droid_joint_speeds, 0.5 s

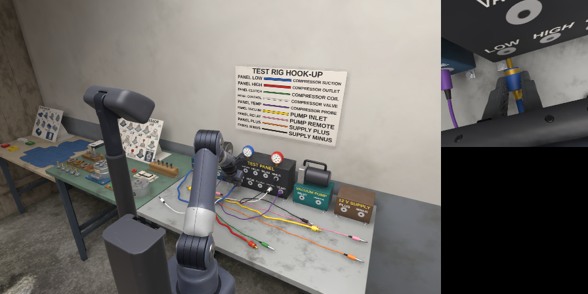R joints -18 40 82 -18 30 31, 633 150 865, 51 1 -86, 0 -100 -1, 19. Torso joints 410. Base. Camera -466 -441 1643, 77 49 -41, 52 -85 -3

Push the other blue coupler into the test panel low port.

[0.02, 0.04, -0.07, 0.04, 0.02, -0.07, 1.00, 0.000, 0.000, 0.000, 0.000]
